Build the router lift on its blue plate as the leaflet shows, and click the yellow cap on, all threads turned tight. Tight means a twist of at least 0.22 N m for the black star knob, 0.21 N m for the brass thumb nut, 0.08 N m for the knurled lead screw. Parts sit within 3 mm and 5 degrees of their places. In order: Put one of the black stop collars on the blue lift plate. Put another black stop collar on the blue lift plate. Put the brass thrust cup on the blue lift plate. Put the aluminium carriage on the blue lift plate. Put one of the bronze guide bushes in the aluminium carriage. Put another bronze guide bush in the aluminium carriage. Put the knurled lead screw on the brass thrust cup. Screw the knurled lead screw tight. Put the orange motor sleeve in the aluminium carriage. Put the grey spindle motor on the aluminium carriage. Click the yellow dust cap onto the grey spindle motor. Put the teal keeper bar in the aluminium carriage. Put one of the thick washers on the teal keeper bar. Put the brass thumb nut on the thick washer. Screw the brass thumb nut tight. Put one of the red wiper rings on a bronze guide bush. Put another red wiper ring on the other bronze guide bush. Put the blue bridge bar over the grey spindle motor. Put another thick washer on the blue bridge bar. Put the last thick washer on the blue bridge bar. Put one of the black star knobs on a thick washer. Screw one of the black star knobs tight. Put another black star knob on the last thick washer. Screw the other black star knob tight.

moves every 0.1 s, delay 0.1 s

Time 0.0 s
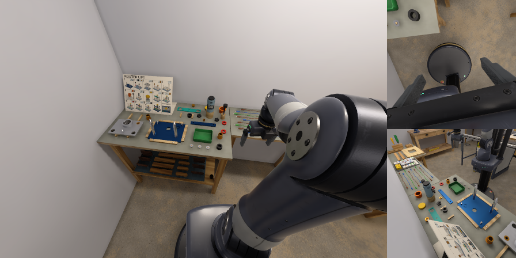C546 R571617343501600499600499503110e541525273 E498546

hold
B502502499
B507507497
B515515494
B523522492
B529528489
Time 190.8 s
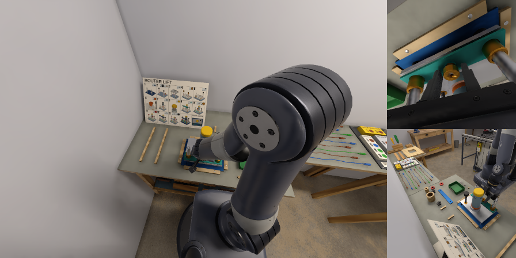C552 R515659333507593535402499522039e529527283 E509552

R501499500498463491486
R501499500499480495500
hold
hold
hold
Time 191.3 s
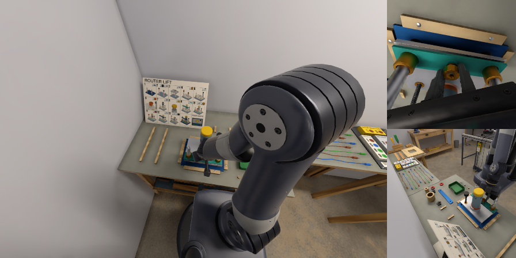C552 R515659333501594534405512470028e530526282 E509552

hold
R501500500500500500495
R501500500500501500500
R501500500501515504500
R501500500502533508500
R501499500502544510500
R501499500502549511500
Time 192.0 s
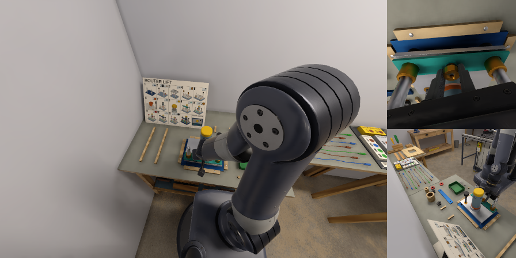C552 R515659333505594535400504502027e529527283 E509552

R501500500502552513500
R501500500502553515500
R501500500502554516500
R501500500501554516500
R501500500501556516500
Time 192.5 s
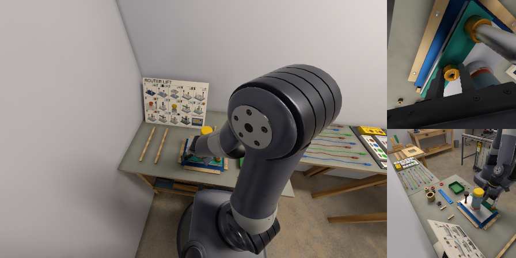C552 R515659333514595528449483585029e527527284 E509552

R501500500502557516500
R501500500503557516500
R501500500505557515500
R501499500505557514500
R501499500505556514500
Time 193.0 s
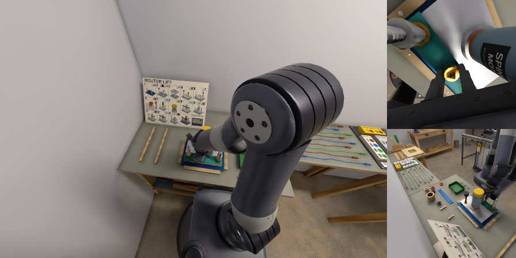C552 R515659332509598519564480574029e529528285 E509552

R501499500505556514500
R501499501504556514500
R501499500503555514500
R501499500503554513500
R501500500502555513500
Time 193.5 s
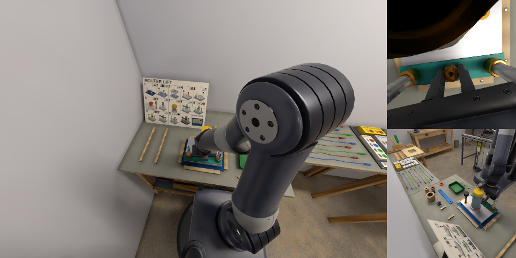C552 R515659332504598520598501479027e530527285 E509552

R501500500501555514500
R500500500502555515500
R500500500502556515500
R500500500502557516500
R501499501501557516500
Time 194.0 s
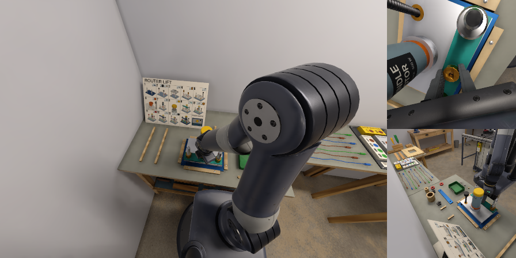C552 R514659332499598520526520405029e531527284 E509552

R501499501502553515500
R501499501503548513500
R501499501504543511500
R501499501503530508500
R501499500502512504500
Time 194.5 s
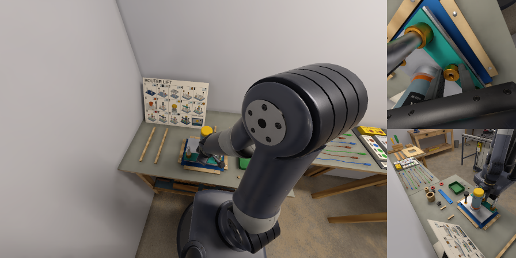C552 R515659332497596527444521420029e532527284 E509552

hold
hold
R501499500500500500510
hold
hold
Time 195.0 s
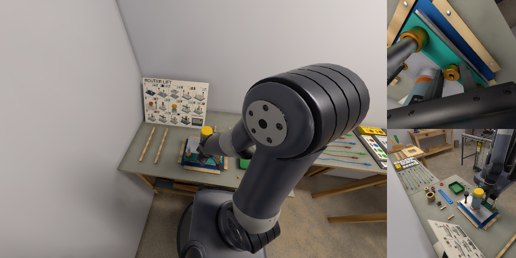C552 R514659332496596528442520421037e532527283 E509552

hold
hold
R501500500499488496500
R501500500498471492500
R501500500497460490500
R500499500498454488500
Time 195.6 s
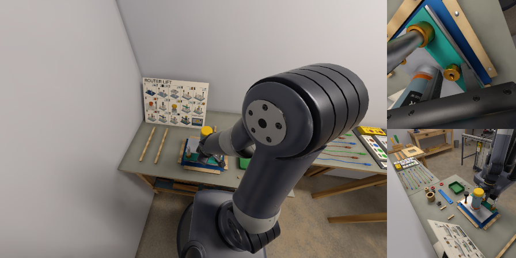C552 R515659332496597524468522408039e532527284 E509552

R500500499499451487500
R501500499500451487500
R501500500500451487500
R501500499500452487500
R501500499499453487500
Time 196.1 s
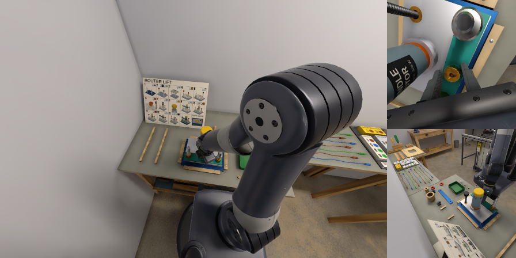C552 R514659332500598520551518416039e531527285 E509552

R501499499499452488500
R501499500499452488500
R501500500498454489500
R500500500498453489500
R501499500498453489500
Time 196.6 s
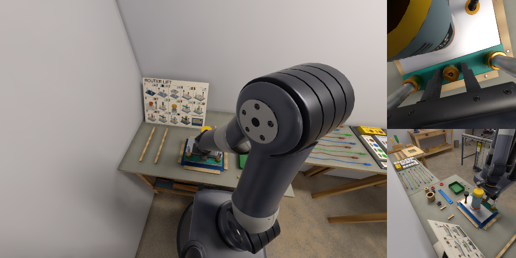C552 R515659332504598519600496498039e530527285 E509552

R501499500498460490462
R501500500499478494500
hold
hold
hold
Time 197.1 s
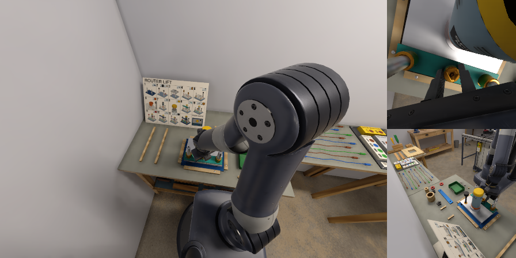C552 R515659333506598519589486543028e529527285 E509552

hold
R501500499501519505500
R501500499502538509500
R501500500502544510500
R501499500502544510500
R501499501502544510500
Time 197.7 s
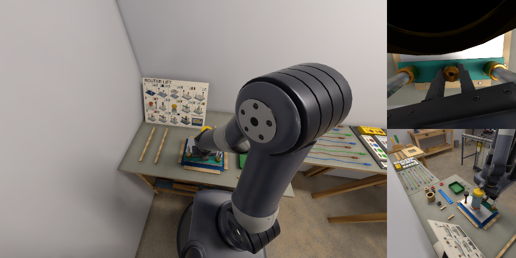C552 R515659332504598519600498491027e530527285 E509552

R501499500502544511500
R500499500502546513500
R500500500502543513500
R500499500502528509500
R500499500
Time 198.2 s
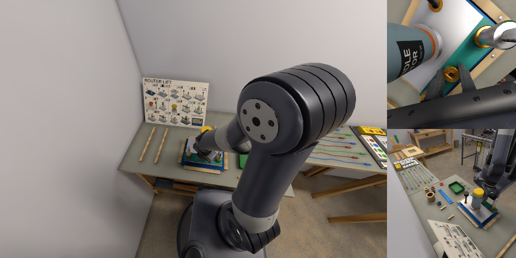C552 R515659332502598520567513427029e531527285 E509552

R500499500501502502500
hold
R500500500501503502500
R500499500501514505500
R500499500501523507500
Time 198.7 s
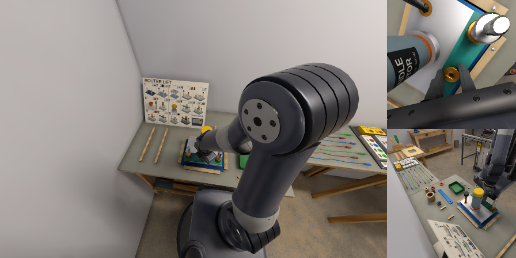C552 R515659332501598520556516419029e531527285 E509552

R500500500501517505500
hold
hold
hold
R501499500501502502510
